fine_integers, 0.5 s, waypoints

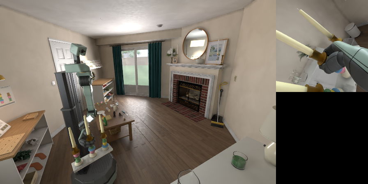R 249 -516 262, 88 -47 -9, -48 -85 -22, 0, tips 18 52 146, 29 68 149, 8 66 147, -14 52 67. Base. Camera 554 -1269 853, 6 96 -29, 100 -8 -4
24913,-51568,26238,20557,-7711,19868,0,1816,5219,14585,2927,6811,14858,772,6582,14739,-1402,5218,6735,0,0,0

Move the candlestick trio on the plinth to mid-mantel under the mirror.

24810,-51433,26622,20697,-7706,19704,0,2119,6522,14094,2870,6055,14558,713,6031,14490,-1421,5177,6685,574,0,11
